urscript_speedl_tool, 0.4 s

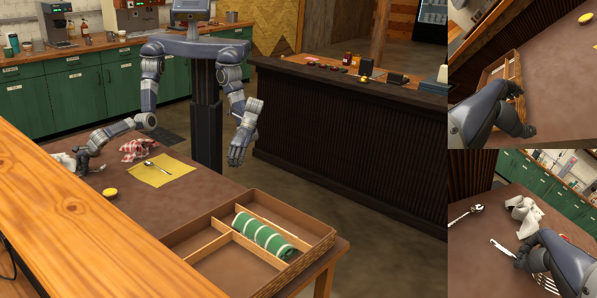R -665 947 1669, -11 99 -7, -75 -4 66, 1, tips 16 32 127, 21 47 122, 7 48 121, -12 45 116, -27 83 109. L 58 791 1503, 0 100 0, 52 0 86, 75, tips 16 -2 124, 21 -92 125, 4 -92 125, -12 -93 121, -28 -94 108. Base. Camera 964, 0 44 90, 100 0 0

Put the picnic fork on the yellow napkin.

speedl(in_tool([0.003, 0.000, -0.033, 0.00, 0.00, 0.00]), a=5) # right
rq_move(254) # right
set_thumb([0.000, 0.000, 0.000]) # right
set_index([0.000, 0.012, 0.005]) # right
set_middle([0.001, 0.012, 0.008]) # right
set_ring([0.000, 0.000, 0.000]) # right
set_little([0.000, 0.000, 0.000]) # right
speedl(in_tool([0.000, 0.000, 0.000, 0.00, 0.00, 0.00]), a=5) # left
rq_move(54) # left
set_thumb([0.000, 0.000, 0.000]) # left
set_index([0.000, 0.000, 0.000]) # left
set_middle([0.000, 0.000, 0.000]) # left
set_ring([0.000, 0.000, 0.000]) # left
set_little([0.000, 0.000, 0.000]) # left
set_base([0.000, 0.000, 0.000])
